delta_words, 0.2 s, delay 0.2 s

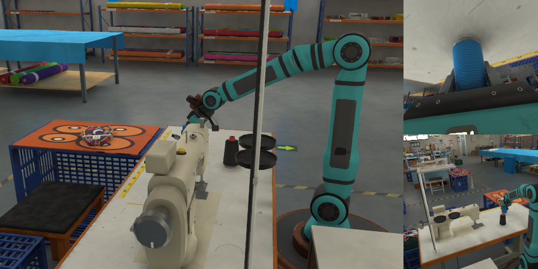R -60 585 1623, -53 82 23, -39 0 -92, 56. Camera 640, 0 33 94, 100 -1 0

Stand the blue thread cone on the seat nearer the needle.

R up 30 away 1 close 10
